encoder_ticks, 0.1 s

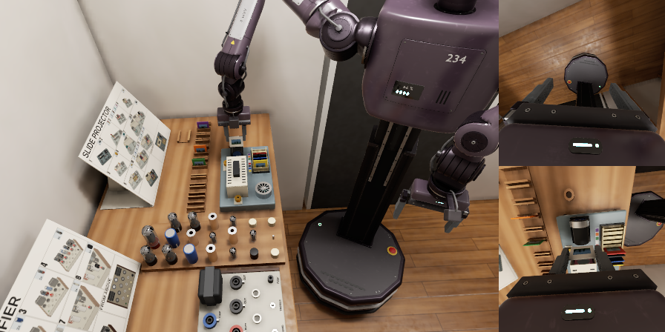R joints 42 126 -89 123 -43 2 60, 160 -521 145, 0 -1 -100, -48 88 -1, 49. L joints 136 8 -144 136 -30 8 24, 305 97 197, 0 0 -100, 8 -100 0, 110. Torso joints 840. Base. Camera 866 -84 864, -60 -33 -73, -44 90 -4
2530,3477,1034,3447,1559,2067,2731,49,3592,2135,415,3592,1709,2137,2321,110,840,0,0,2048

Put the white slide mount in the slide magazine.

2542,3500,997,3548,1576,1997,2767,38,3592,2134,416,3591,1709,2137,2321,110,840,0,0,2048
